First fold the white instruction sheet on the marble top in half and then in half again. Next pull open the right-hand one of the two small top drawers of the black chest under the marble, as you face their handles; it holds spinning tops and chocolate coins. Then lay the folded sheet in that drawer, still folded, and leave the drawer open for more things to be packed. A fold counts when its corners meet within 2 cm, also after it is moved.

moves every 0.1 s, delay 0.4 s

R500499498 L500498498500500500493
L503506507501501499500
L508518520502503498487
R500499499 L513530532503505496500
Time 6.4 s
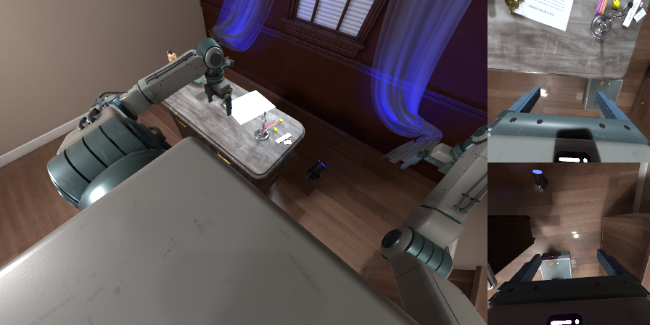C559 R653630322500600500574500433110e597609259 L468621399500600500574500433110e394588352

L516536538504506496480
L517537540505506496500
L516537540505506496473
L516536540505505496500
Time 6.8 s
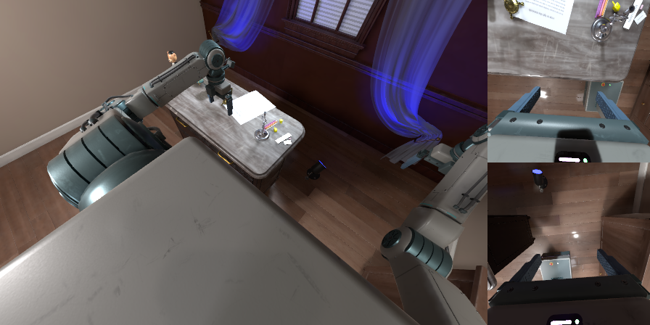C559 R654630322500600500574500433110e597609260 L470625403502600501573499431110e397592352

L516537539505506495472
L517537539505506495500
L517537540505506495493
L517536541505505496500
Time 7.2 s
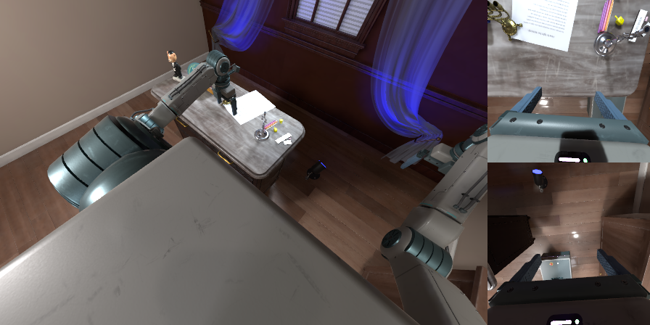C559 R653631322500600500574500433110e597609259 L475638417507600505568499426093e409605350

L516536541505505496500
L513528532504505497500
L508516518503503498500
hold
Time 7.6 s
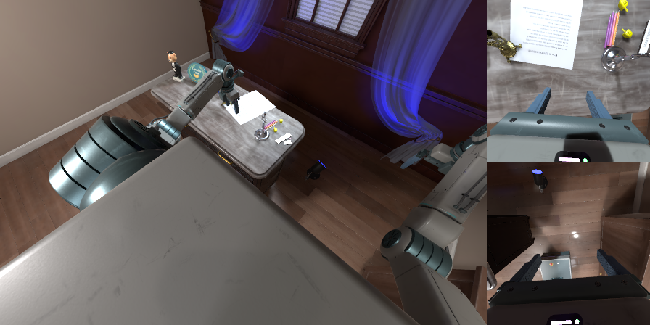C559 R653630322500600500574500433110e597609260 L480651431513599509562499422069e422612351

hold
hold
hold
hold
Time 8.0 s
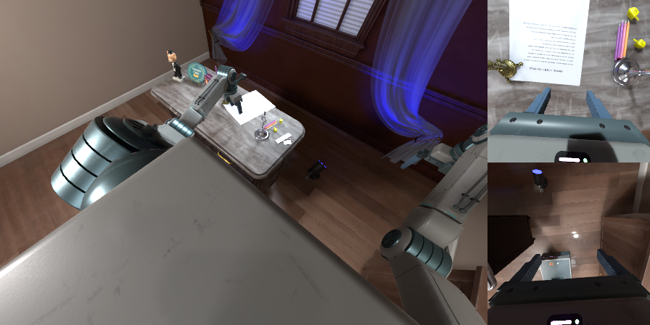C559 R653631322500600500574500433110e596609259 L484660441517598511559499419069e433614353

hold
hold
L500497498
hold
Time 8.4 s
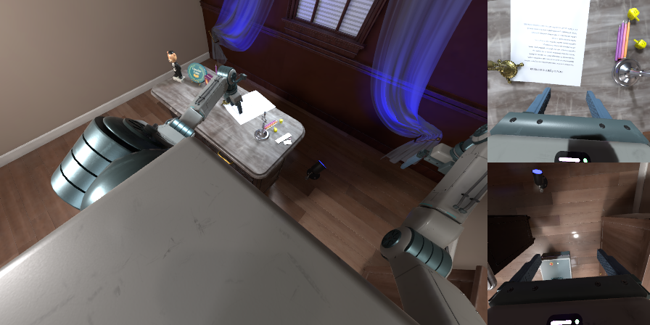C559 R653630322500600500574500433110e597609260 L484660441517598512559500419069e434614354

hold
hold
L500500499
L503509502
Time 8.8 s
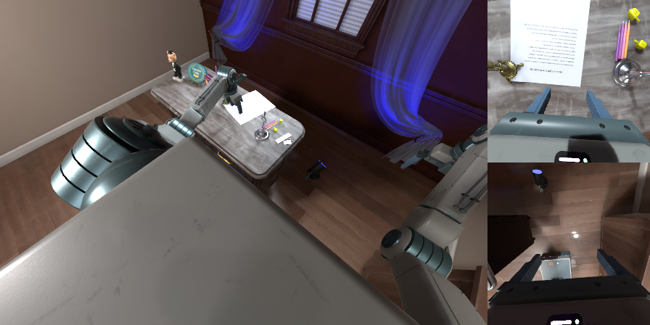C559 R653630322500600500574500433110e597609259 L484660441517598512559500419069e434614354

L506520506501501500496
L508528509
L509531510501501500495
L508530509
L507528508
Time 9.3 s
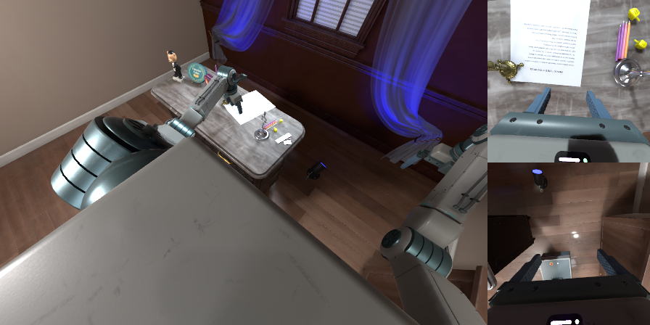C559 R653630322500600500574500433110e597609259 L484660441517598512559500419069e434615354

L505524506
L504520504
L503512502
hold
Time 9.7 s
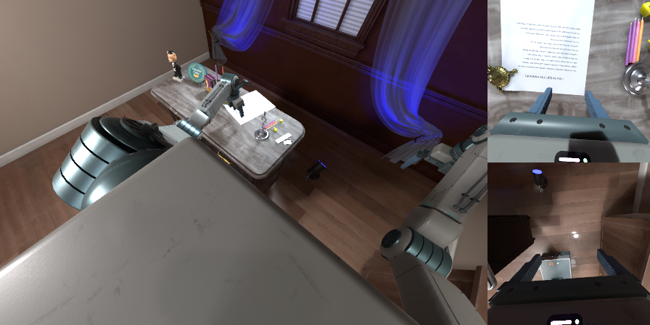C559 R653631322500600500574500433110e597609259 L487672445517598512558500418064e442615354

L501500499500500500500
L500498498
hold
hold
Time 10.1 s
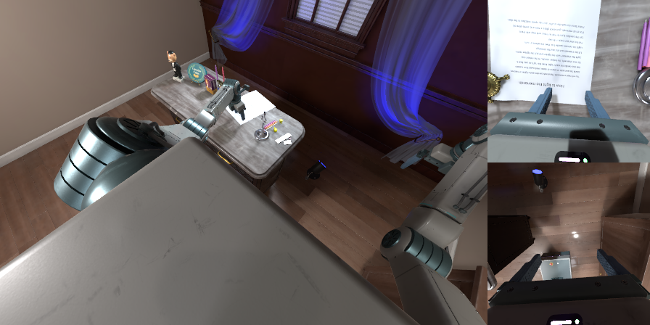C559 R653630322500600500574500433110e597609259 L489679447517598512558500418064e447615355

hold
hold
L499497498
hold
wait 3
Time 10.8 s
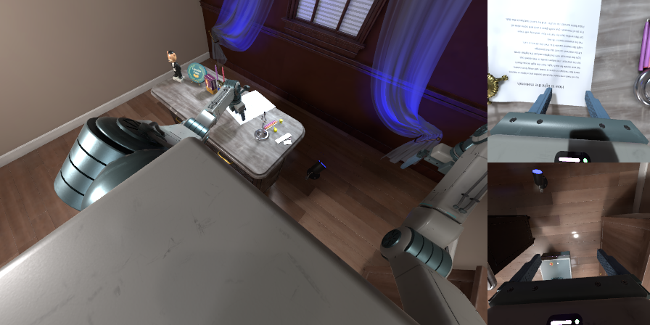C559 R653630322500600500574500433110e597609259 L489680447517598512558500418064e448615356

L500501499
L500503499
L500504499
L500504499
L500505498
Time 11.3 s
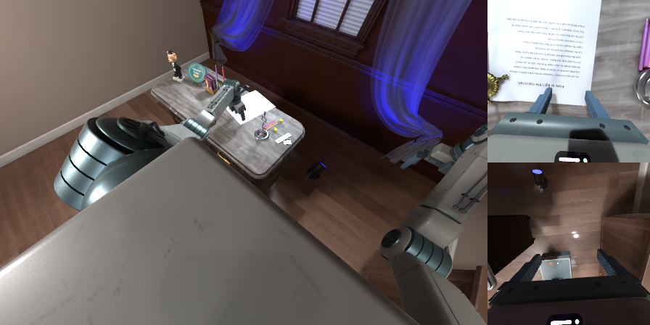C559 R653630322500600500574500433110e597609259 L489680447517598512558500418064e447615356

L500505498
L500505498
L500504499
L500498498
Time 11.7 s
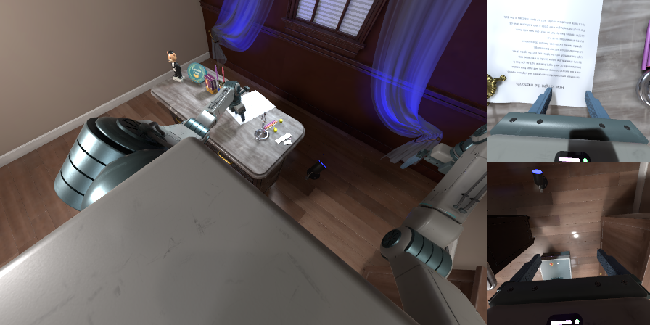C559 R653630322500600500574500433110e597609259 L489681447517598512558500418064e448615356

hold
L500498499
hold
hold
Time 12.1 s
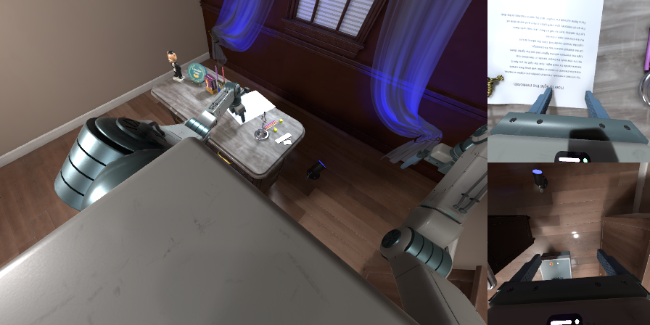C559 R653630322500600500574500433110e597609260 L489683448517598512558500418064e449615356

hold
L500498499500500500497
L500498499500500500490
L500498498500500500490
L500499497501500500490
L501500496
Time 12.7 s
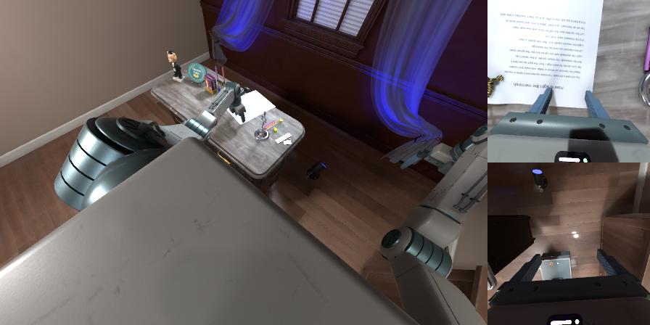C559 R653630322500600500574500433110e597609260 L489683447517598512558500418064e449615356

L501500495500499500510
L502500493
L504501491
L505501490
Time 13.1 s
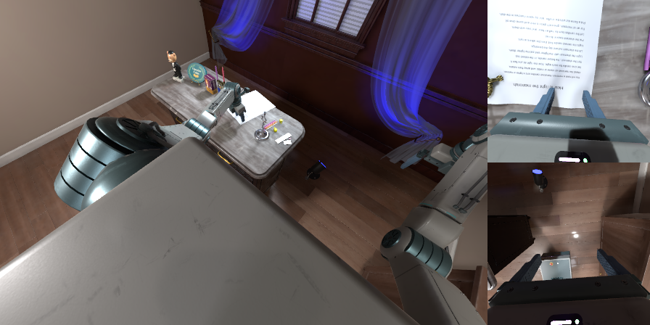C559 R653630322500600500574500433110e597609259 L489683447517598512558500418054e449615356

L505501488500499500500
L505501487
L506501487500499500500
L506501487500499500500
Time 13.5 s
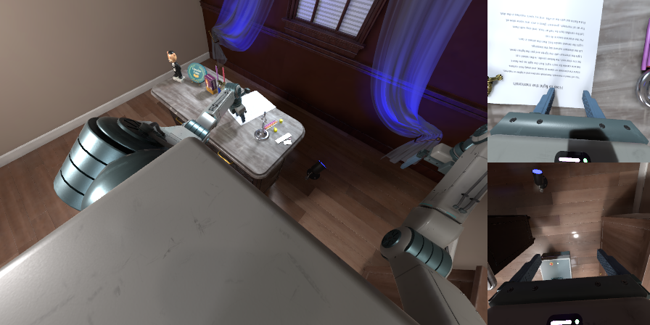C559 R653630322500600500574500433110e597609259 L490683446517598512558500419054e448616355

L506501487500498500500
L506502486
L507502486
L506501486500499500500
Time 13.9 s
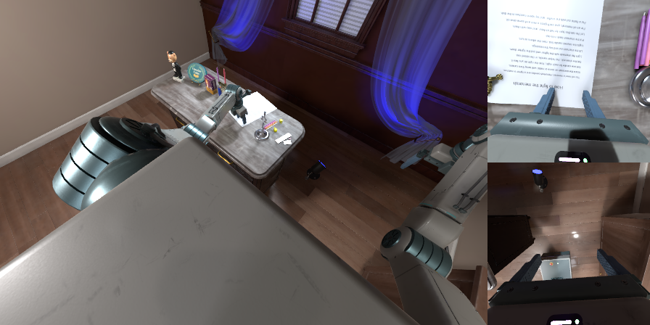C559 R653630322500600500574500433110e597609260 L491683443517598513559500419054e447619352

L506501487
L506502488500499500500
L505502489
L504501490500499500500
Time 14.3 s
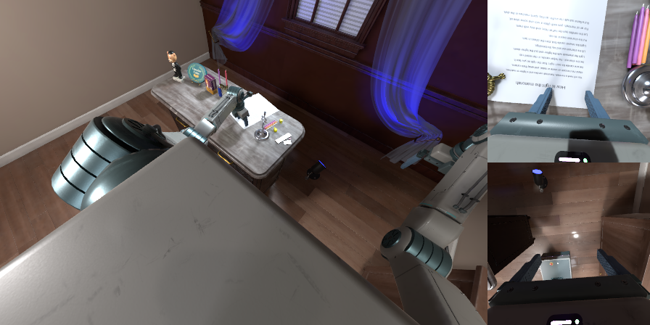C559 R653630322500600500574500433110e597609260 L493683439517598513560500420064e446621350

L503502492
L503502494
hold
L501502496
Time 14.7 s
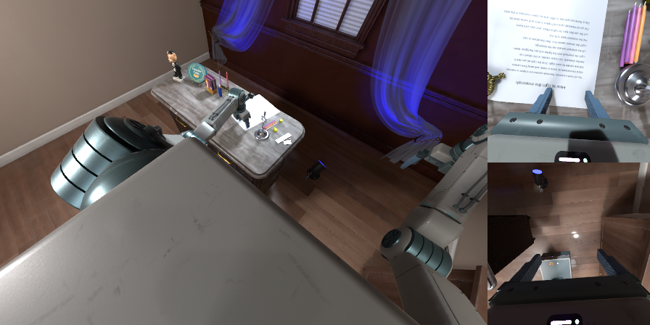C559 R653630322500600500574500433110e597609260 L495683435517598513561500421064e445623347

hold
hold
hold
hold
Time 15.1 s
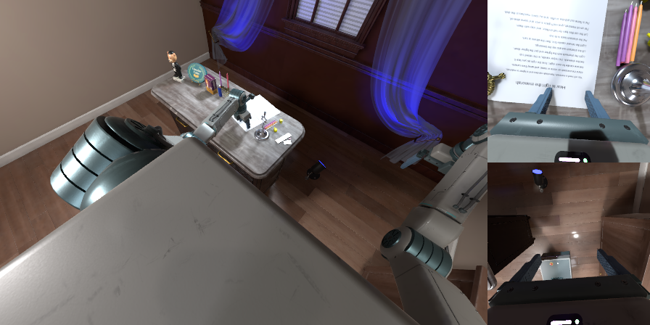C559 R653630322500600500574500433110e597609260 L496683434517598513562500421064e445624346

hold
L496490494
L491482490500499500497
L486477491502498499500
L483478495505496496495
L481483501509494493500
L480487507512492490496
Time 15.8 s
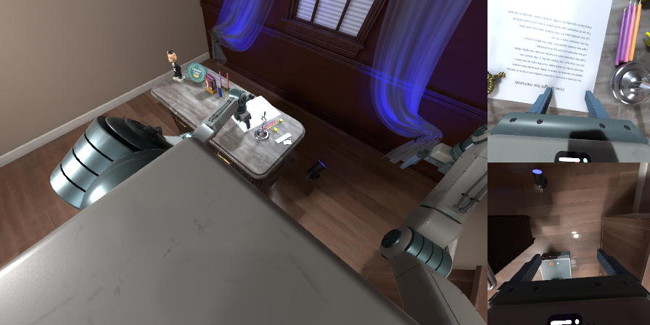C559 R653631322500600500574500433110e597609260 L495682433517598513562500421064e444624346

L480491511514491489500
L479492513514491488497
L479493513514491488500
L478492513514490488497
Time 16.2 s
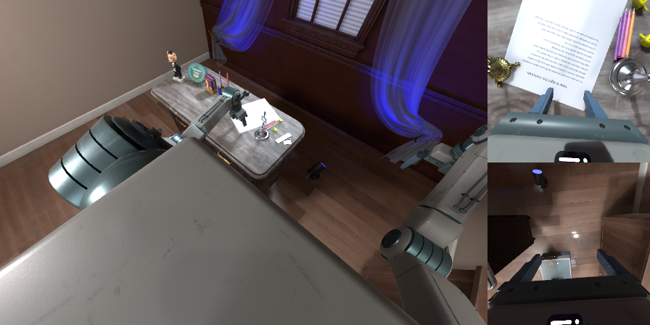C559 R653630322500600500574500433110e597609260 L490676432520596521566502425055e433624343

L478492512515490488500
L478491513515490488497
L478491512515490488500
L478491513515490489497
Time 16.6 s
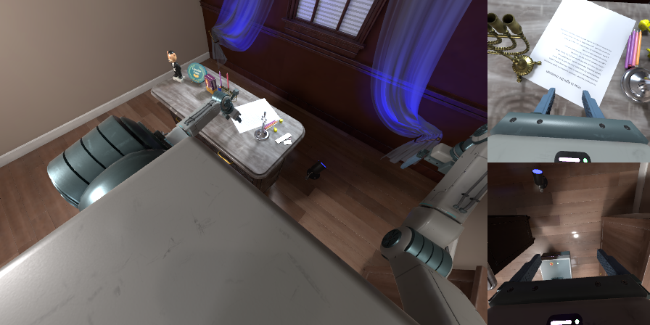C559 R653630322500600500574500433110e597609259 L483674437529587538574504433049e419621339

L478492513515490489500
L477491513515491489497
L477491512515491488500
L478491511514491489500
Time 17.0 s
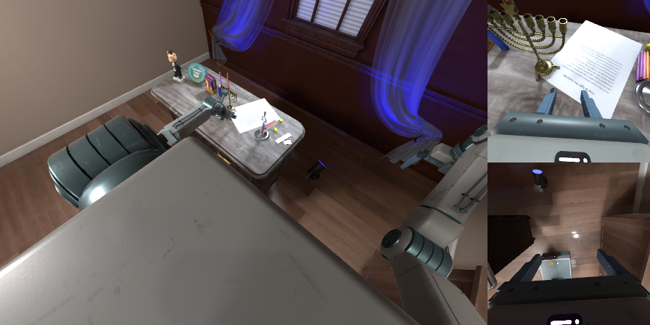C559 R653630322500600500574500433110e597609260 L475671442535575556582504443043e408618336

L484493507510494492500
hold
hold
hold
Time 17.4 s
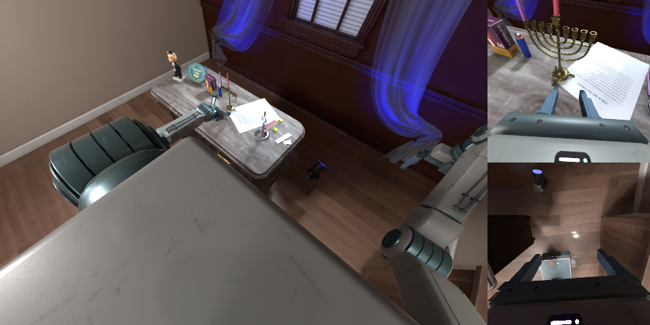C559 R653630322500600500574500433110e597609260 L468669446536561570588503452040e401616332

hold
hold
L505502512502499498500
L510506525504499497500
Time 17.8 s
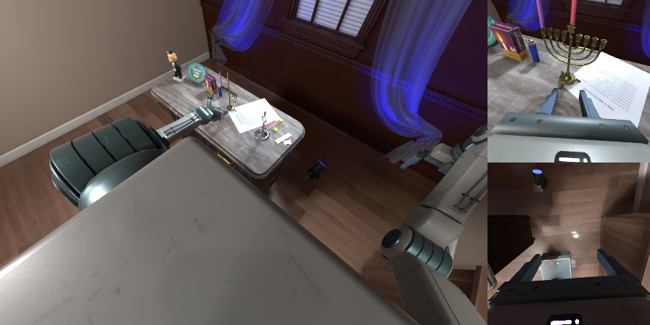C559 R654630322500600500574500433110e597609260 L464668448537552577590500457040e399615331

L514507533505499497500
L515506533
L514504529502500499500
L513502526
L512500524
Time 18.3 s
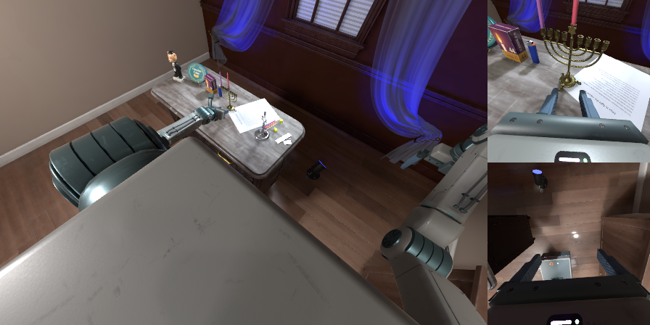C559 R654630322500600500574500433110e597609260 L466669452537550578591500458040e403617332

L511499522
L508499515
L505499507
hold
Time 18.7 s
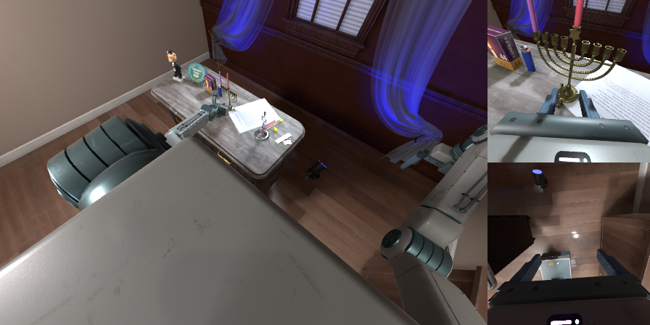C559 R653631322500600500574500433110e597609259 L470672462538547580591499458040e415621337

L500497499500500500460
hold
hold
hold
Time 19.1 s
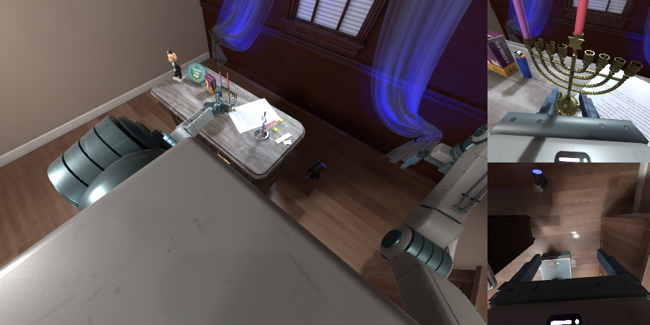C559 R653631322500600500574500433110e597609259 L473672469538547580591499458040e423621342

hold
hold
L500498498
hold
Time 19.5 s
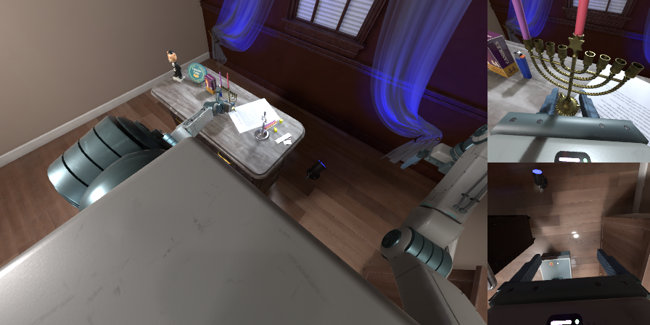C559 R653630322500600500574500433110e597609259 L473672469538547580591499457040e424621342

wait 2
L500490498
L500481498
L500473498
L500472498
L500478497501500500500
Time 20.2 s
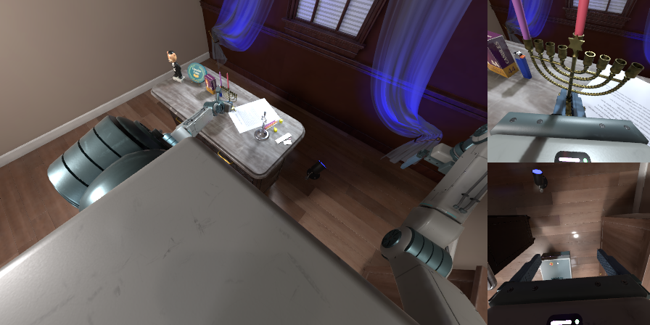C559 R653630322500600500574500433110e597609260 L473672469538547580591499458008e423621342

hold
hold
hold
hold
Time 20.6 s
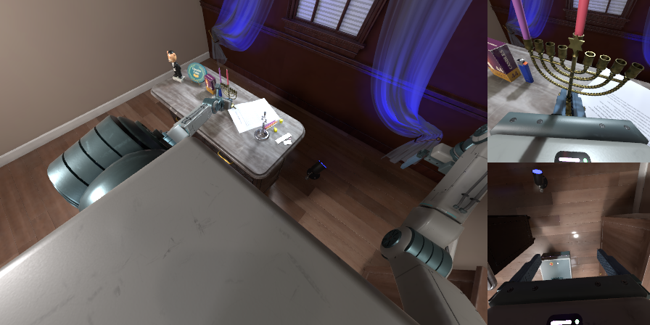C559 R653630322500600500574500433110e597609259 L473666469538548580591499458008e420619342

hold
L489498495500499500500
L478498492501498500500
L469499490501498500500
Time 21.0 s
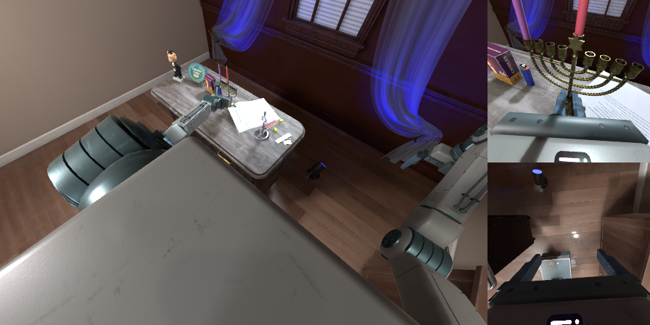C559 R653631322500600500574500433110e597609259 L473663469538547580591500458008e418619342

L467499490501498500500
L466499489500497500500
L467499489
L466498487
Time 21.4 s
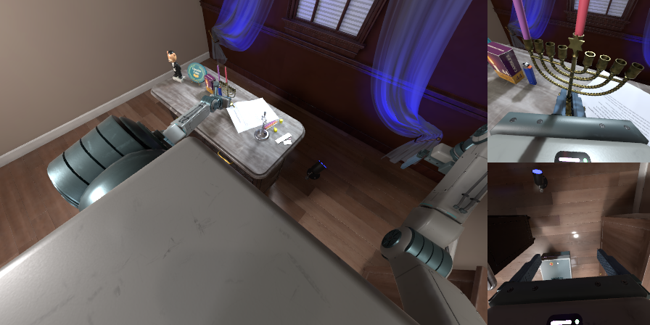C559 R653631322500600500574500433110e597609259 L470664468537547580591500459008e416618341

L465498486
L464498485501501500500
L464498484501502500500
L464498484500503500500
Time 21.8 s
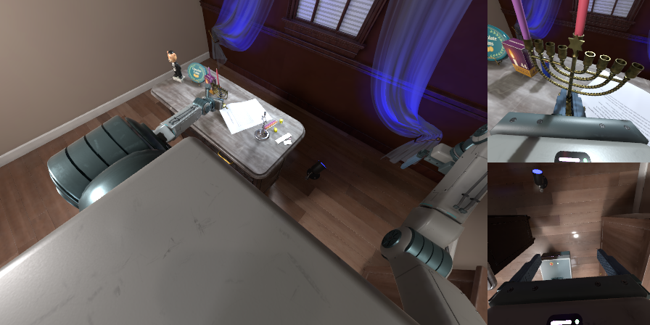C559 R653630322500600500574500433110e597609259 L459664465534547581592500461008e407615339

L467498484
L473497486500502500500
L481497489501502500500
L488498491501503500500
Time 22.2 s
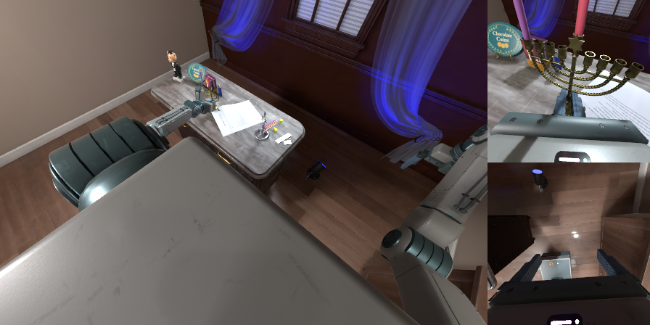C559 R653630322500600500574500433110e597609259 L447665461535547581592500461008e396609336

L491498493500503500500
L492498493500503500500
L492498494500504500500
L493498494500505500500
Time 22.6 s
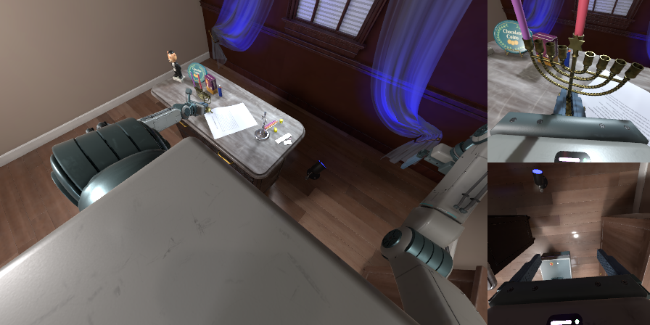C559 R654630322500600500574500433110e597609259 L437665457537547580591500458008e388602334

L495497494501507500500
L497498493501510500500
L498497492501514500500
L499497492501517500500
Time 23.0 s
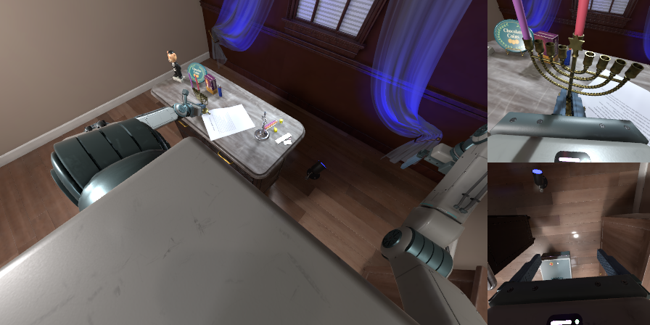C559 R654631322500600500574500433110e597609259 L435665455539547579590500456008e386599334

L500497491501518499500
L502498491500518499500
L503498490500518500500
L505498490500518500500
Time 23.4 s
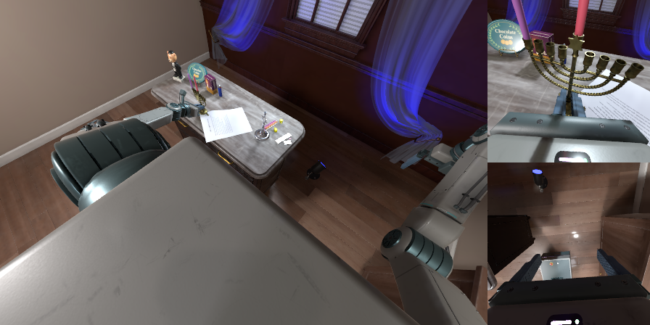C559 R654630322500600500574500433110e597609259 L433666453548547574584500446008e385598334

L506498489500518500500
L509498487500518500500
L512498485500518500500
L516498482501518500500
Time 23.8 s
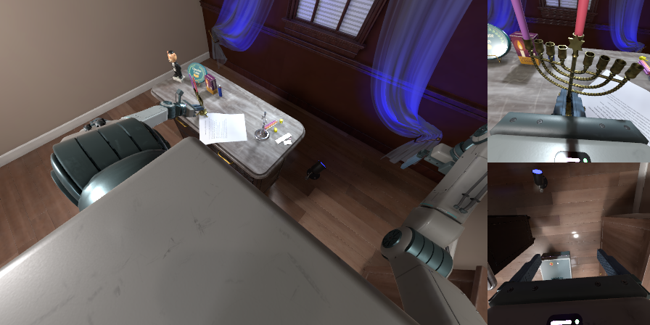C559 R654630322500600500574500433110e597609259 L433666451561547564572500431008e387598336

L520498480501518500500
L524498478500518500500
L527497477500519500500
L528498477500519500500
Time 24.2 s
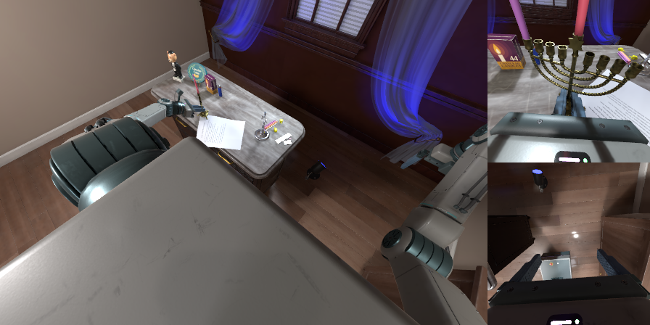C559 R654630322500600500574500433110e597609259 L436666447574547548554500416008e391600339

L529498477500518500500
L530498477500516500500
L531497477500514500500
L533497477500512500500
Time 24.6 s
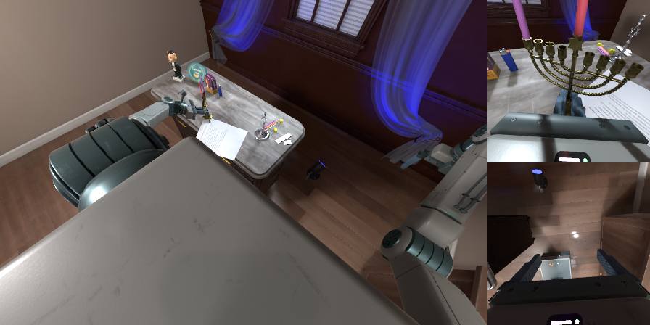C559 R654630322500600500574500433110e597609259 L443666442582547533538500407008e395602341

L534497477500510500500
L535497477500509499500
L535497478500509499500
L536497478500509499500
